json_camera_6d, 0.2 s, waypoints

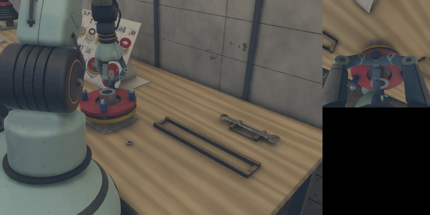R -178 -89 1077, 0 88 48, 79 29 -54, 12, tips 0 -14 132, 12 7 132, -11 7 132. Base. Camera 544, 0 -88 -48
{"arm": {"position": [-0.178, -0.089, 1.077], "rotation": [0.617, -0.377, 0.691, 0.787, 0.292, -0.543], "gripper": 0.012, "thumb": [0.000, -0.014, 0.132], "index": [0.012, 0.007, 0.132], "middle": [-0.011, 0.007, 0.132]}, "base": [0.000, 0.000, 0.000]}

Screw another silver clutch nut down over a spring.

{"arm": {"position": [-0.179, -0.090, 1.076], "rotation": [0.914, -0.195, 0.356, 0.406, 0.436, -0.803], "gripper": 0.000, "thumb": [0.000, -0.009, 0.128], "index": [0.003, 0.001, 0.126], "middle": [-0.003, 0.001, 0.125]}, "base": [0.000, 0.000, 0.000]}
